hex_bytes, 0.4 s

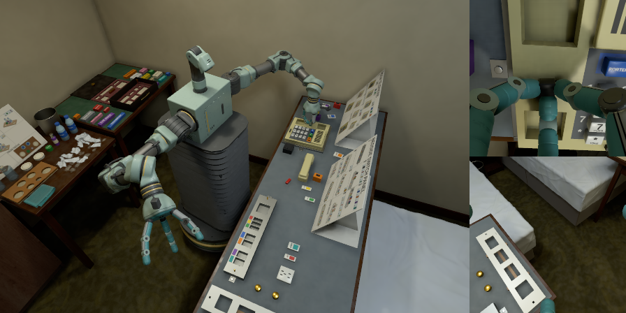R -206 745 393, 38 49 -78, -88 44 -16, 142, tips 0 -82 147, 71 41 147, -71 41 147. L 371 1136 1364, 0 100 0, 16 0 -99, 9, tips 0 15 146, 14 -8 146, -6 -3 146. Base. Camera 1182, -4 71 70, 100 6 0

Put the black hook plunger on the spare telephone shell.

800800800800800800000800800800800800800800800800806801801800800800EFE80085181C8627BC82A7DE7EC80F800800800
